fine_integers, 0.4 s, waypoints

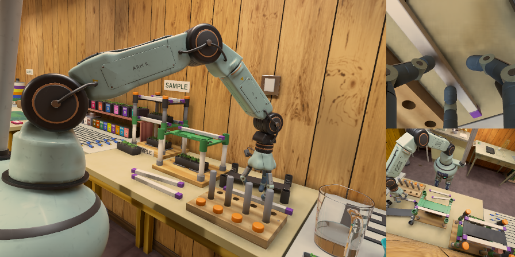R 529 -263 36, 0 0 -100, 53 -85 0, 45, tips 0 -30 146, 26 15 147, -27 15 147. Base. Camera -255 -554 401, 78 60 -19, 62 -78 8
52941,-26308,3607,-30165,-8629,24,4528,0,-3014,14641,2634,1542,14667,-2715,1549,14710,0,0,0

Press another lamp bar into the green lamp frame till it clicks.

51386,-26525,5113,-30163,-8675,-36,4552,0,-3022,14643,2626,1565,14685,-2650,1575,14665,-13,-3,0
